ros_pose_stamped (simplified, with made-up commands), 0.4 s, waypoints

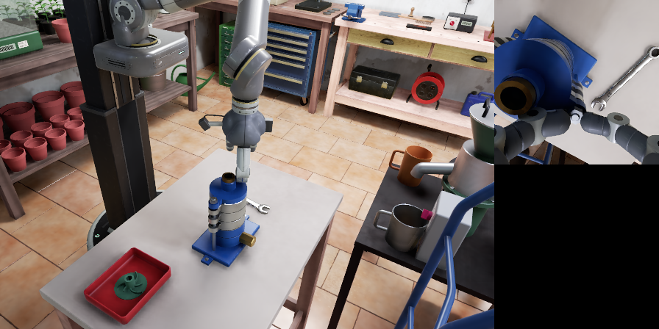R 596 -295 182, 0 0 -100, -45 89 0, 9, tips 0 -19 158, 30 113 167, 0 14 160, -30 111 167. Camera 889 -948 713, -32 75 -58, 90 42 5
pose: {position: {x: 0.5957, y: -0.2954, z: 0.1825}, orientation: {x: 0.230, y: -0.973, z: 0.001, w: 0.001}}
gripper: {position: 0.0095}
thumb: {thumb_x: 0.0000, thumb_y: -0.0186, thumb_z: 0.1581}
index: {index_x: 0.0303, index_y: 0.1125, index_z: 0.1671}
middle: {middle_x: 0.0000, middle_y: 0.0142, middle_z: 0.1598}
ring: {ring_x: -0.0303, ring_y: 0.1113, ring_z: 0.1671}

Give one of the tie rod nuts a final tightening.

pose: {position: {x: 0.5946, y: -0.2959, z: 0.1822}, orientation: {x: 0.232, y: -0.973, z: 0.000, w: 0.001}}
gripper: {position: 0.0192}
thumb: {thumb_x: 0.0000, thumb_y: -0.0234, thumb_z: 0.1581}
index: {index_x: 0.0303, index_y: 0.1145, index_z: 0.1656}
middle: {middle_x: 0.0000, middle_y: 0.0184, middle_z: 0.1597}
ring: {ring_x: -0.0303, ring_y: 0.1122, ring_z: 0.1665}
